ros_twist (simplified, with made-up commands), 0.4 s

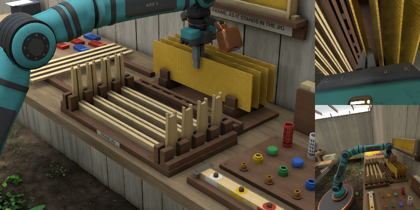R 855 -303 961, 0 0 -100, 96 -29 0, 3. Base. Camera -499 -1037 1550, 76 50 -43, 54 -84 -2

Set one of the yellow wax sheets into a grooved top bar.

twist: {linear: {x: -0.003, y: 0.001, z: 0.126}, angular: {x: 0.02, y: 0.00, z: 0.00}}
gripper: {position: 0.000}
cmd_vel: {linear: {x: 0.000, y: 0.000}, angular: {z: 0.000}}
